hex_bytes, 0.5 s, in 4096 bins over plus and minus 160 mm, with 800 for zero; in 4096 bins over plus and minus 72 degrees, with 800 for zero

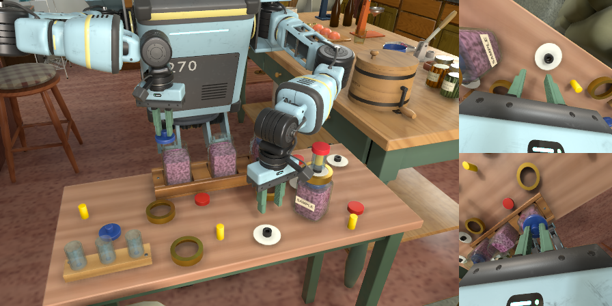R -165 435 785, -1 100 -1, -99 -1 10, 16. L 98 556 642, 0 100 1, -85 0 -52, 38. Base. Camera 627, 0 54 84, 100 0 0

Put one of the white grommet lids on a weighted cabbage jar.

70F748878800800800EF59288C68EA800800800A75800800800
